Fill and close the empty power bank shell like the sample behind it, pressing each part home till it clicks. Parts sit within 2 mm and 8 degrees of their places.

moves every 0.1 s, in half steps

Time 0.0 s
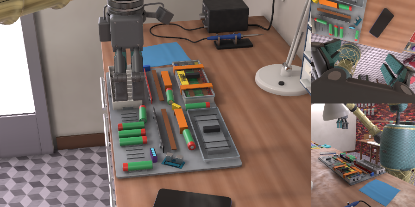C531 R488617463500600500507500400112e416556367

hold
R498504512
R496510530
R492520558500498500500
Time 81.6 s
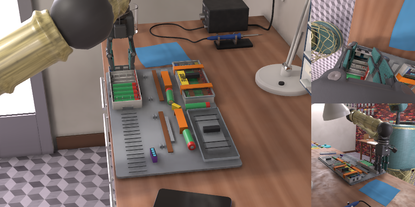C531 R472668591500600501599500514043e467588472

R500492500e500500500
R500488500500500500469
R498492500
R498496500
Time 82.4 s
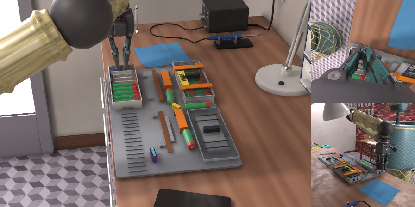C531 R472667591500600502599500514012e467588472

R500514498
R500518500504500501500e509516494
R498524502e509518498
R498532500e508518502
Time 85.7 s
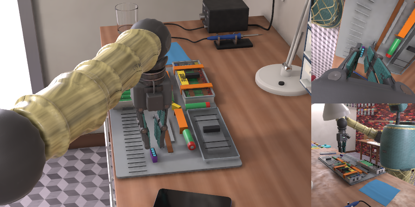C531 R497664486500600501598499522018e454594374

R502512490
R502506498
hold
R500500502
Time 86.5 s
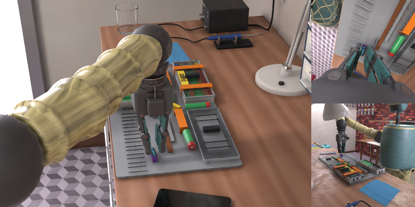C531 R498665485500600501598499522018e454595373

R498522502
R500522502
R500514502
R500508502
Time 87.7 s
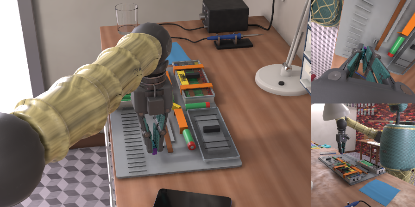C531 R498663485501600500597499523009e454595374

R488458549500480500500
R482478580500468500500e529486559
R475490601500458500500e540494575
R472498609500454500500e543496588
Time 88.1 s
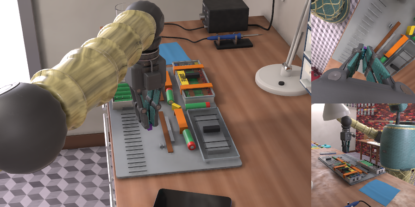C531 R493659503500600500588500548009e459591386

R471500610500454500500e540498592
R471500610502454500500e538502594
R473500611502454500500e536504595
R473500611502454500500e531506596
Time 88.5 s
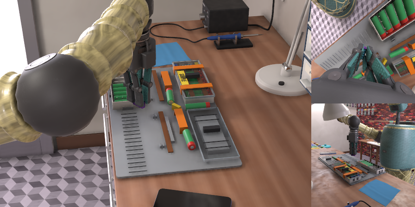C531 R487659527500600500567500574009e467591406

R471500610500454500500e527506599
R472500609500454500500e522508601
R472500609502454500500e518510600
R473500611502454500500e516514601
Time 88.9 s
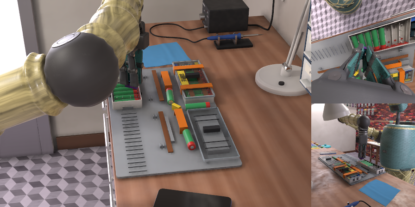C531 R481659551500600500537500593009e472593428

R473500611502454498500e511514604
R473500611500454498500e507516604
R474500607500454498500e502516602
R475504601502456500500e498520598
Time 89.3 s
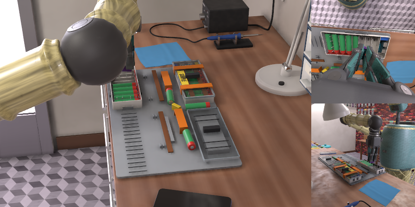C531 R476659574500600499503501600009e474596452

R475508591502462500500e495518585
R483512562502474498500e496516558
R491514535502486498500
R498510512502494500500
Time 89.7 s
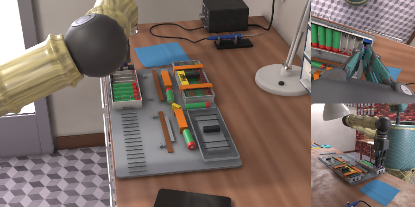C531 R472662586500600500486500599009e473599465

R500504500500498500500
hold
hold
hold
hold
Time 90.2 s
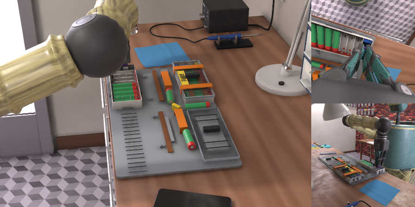C531 R472662586500600500486500599009e473600466

R500500500
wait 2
R500514498
R500526498
R500526498
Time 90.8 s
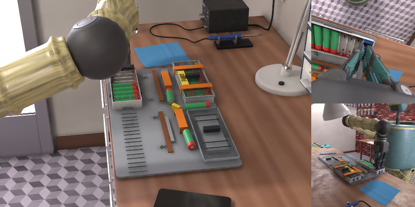C531 R473665586500600500486500599009e474601466

R500518500
R500512500
R500508500
R500504500
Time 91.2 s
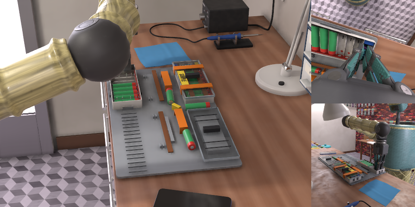C531 R473668586500600500486500599009e474602466

hold
hold
R500500500500500500510
R500500500500500502506
Re504510499
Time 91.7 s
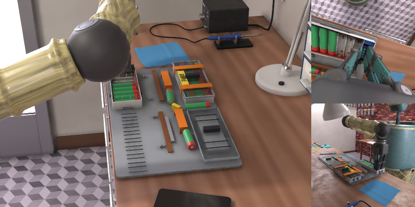C531 R473668586499600500486500599015e474602466

hold
R500496502
R500490502
R499488504500500498485
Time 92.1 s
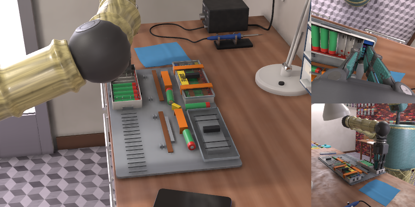C531 R473667586499600500486500599012e474602466

R498496510
R496500511
hold
R500502502
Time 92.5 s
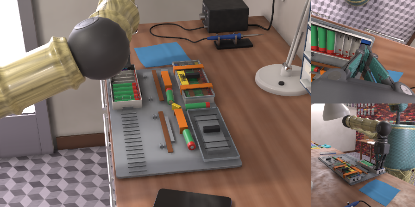C531 R472667588500600500486500599000e474602467

R500506500
R500510500
R500516500
R500518500
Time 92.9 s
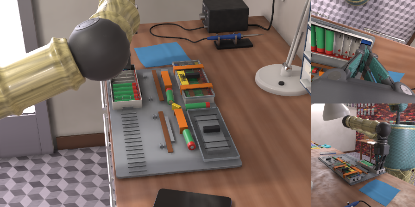C531 R472668588500600500486500599000e474602467

R498528500e506520501
R498532500e506520499
hold
hold
hold
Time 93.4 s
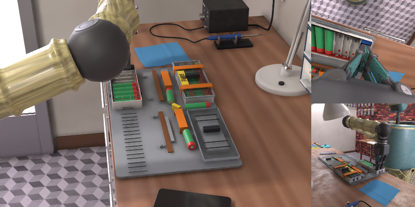C531 R472668588501600500486500599000e474603468

R500520500
R500508500
R500492500
R501476496500502500500e497490493
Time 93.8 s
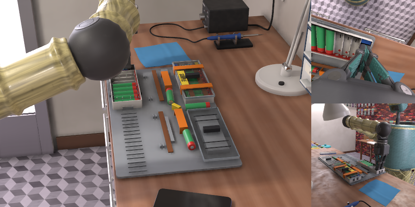C531 R473667588500600500486500599000e474602468

R512466482498510498500e497482483
R526472464495518493515e497476475
R545484440492530490500
R559490422491540486500
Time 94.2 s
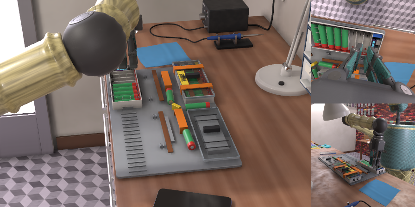C531 R480662578505600495503505600015e473597462

R567492414491544484500e493462445
R567494412489544482500e493468445
R567496412491544482500e492470449
R569494410492546480500e488466451
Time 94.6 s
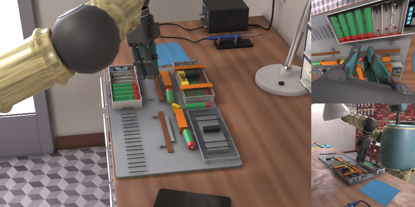C531 R494661559515598486537508593015e471589450

R567494412492544478500e487468454
R564494415495542476500e488472457
R561498421497540477500e490478459
R553502429496536479500e490482467
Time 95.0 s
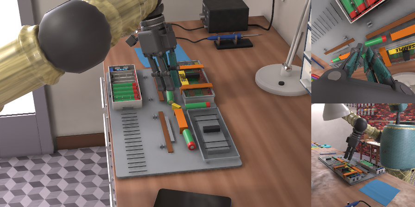C531 R508660541525594476564502576015e469584440

R537508450497524485500
R520512473498512491500
R508510489
R502504498
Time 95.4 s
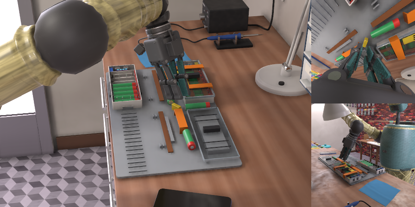C531 R512662535528592473571499571015e468582437

R500500502500500500500
R500500502
hold
hold
R498514500
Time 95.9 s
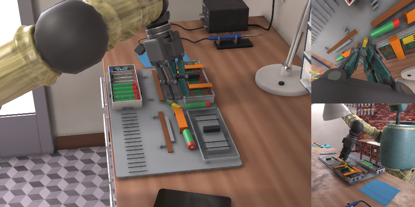C531 R512662535528592473571499570015e468582437

R498528502
R500530502e509518504
R500520502
R498510500
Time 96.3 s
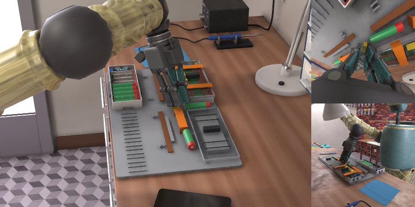C531 R512668535528592473571499570015e470585437

R498504500
hold
R500500500500502500485
hold
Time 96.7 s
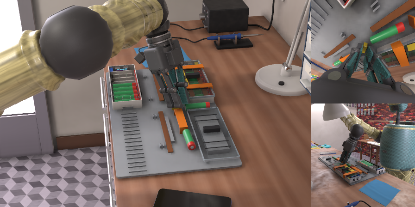C531 R512668535528592473572499570010e470585437

hold
hold
R500496500
R500474500
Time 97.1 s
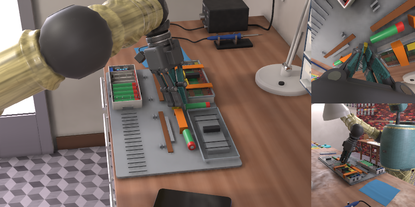C531 R512667535528592473572499570009e469585437

R497450504e490480500
R488448518500506500500e491482514
R478460536500512500500e491484535
R463478562500520502500e493488564
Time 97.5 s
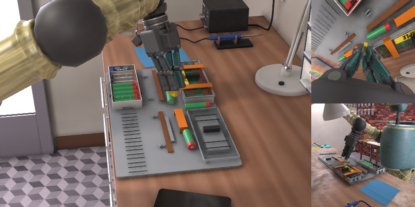C531 R509658541526592471576499565009e467581441

R451490580502528502500e493494582
R445498589502532500500e491498594
R447502589502532500500e489504594
R445500589500532500500e485506595
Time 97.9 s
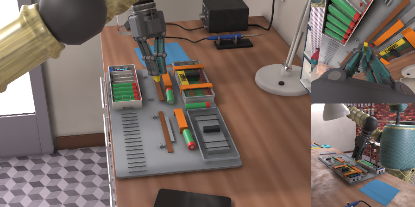C531 R497657560518593467589499546009e465580460

R445500589500530500500e483506594
R445500589500530500500e478508596
R446500587500530500500e475510593
R449504581498528500500e476516587
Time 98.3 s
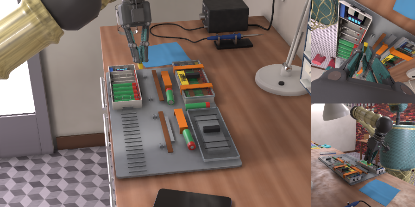C531 R485657579510593463597500525009e461582480

R457506571498524498500e478516575
R472514545498518498500
R485516523500510500500
R494510507
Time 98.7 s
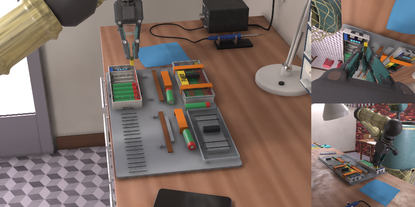C531 R480660587506592461599499514009e457585493

R500502502
hold
hold
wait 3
R500508498
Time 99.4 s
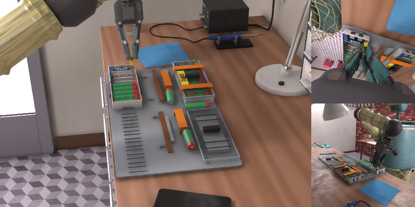C531 R480660588506592462599499514009e457586493

R500514498502498500500
R500514498
R500508498
R500504500
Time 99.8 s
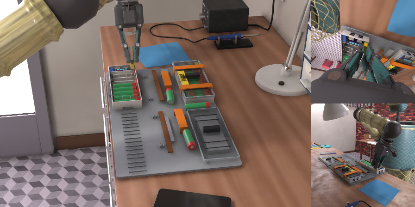C531 R480663587506592462599500515009e458586492

R502502502
R502504502
R500508502
R500510500
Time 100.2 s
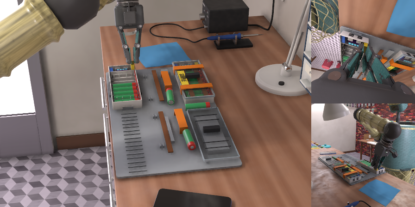C531 R480664588506592462599500515009e458587493

R500510500
hold
hold
hold
R500500500500500500510
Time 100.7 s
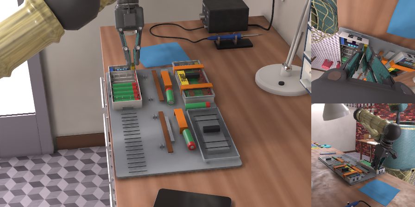C531 R480665588506592462599499515009e458587493

R500500500500500500506
hold
hold
R500498500
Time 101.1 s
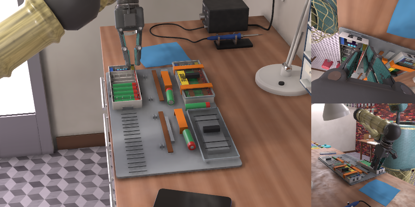C531 R480665588506592462599500515015e458587493

R500492500
R498488500500496502500
R498488502503486507500
R495492503505472513497e514512482
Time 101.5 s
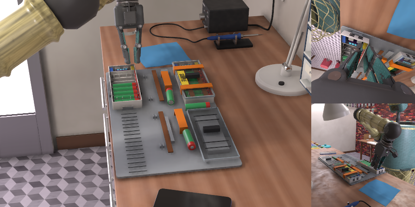C531 R480663588506593463598502519015e458587492

R493496503509458518500e524520474
R493500505512446523500
R491500506514440523500
R491502504514438521500e528530465
